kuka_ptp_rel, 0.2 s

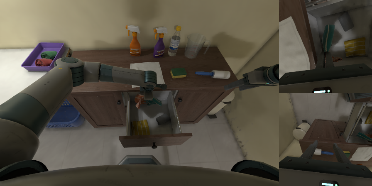R joints 44 89 -55 124 73 -62 -141, 496 -485 939, 36 7 -93, -1 100 7, 70. L joints 69 9 -103 92 55 -76 4, 564 -47 736, 21 1 -98, -98 -4 -21, 5. Torso joints 732. Base. Head 0 56. Camera 126 -3 1445, 56 0 -83, 0 -100 0

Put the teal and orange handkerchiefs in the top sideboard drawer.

L: PTP_REL {A1 -0.56, A2 0.16, A3 -1.85, A4 2.42, A5 -6.41, A6 -0.99, A7 4.05}
L: GRIP(0.0)
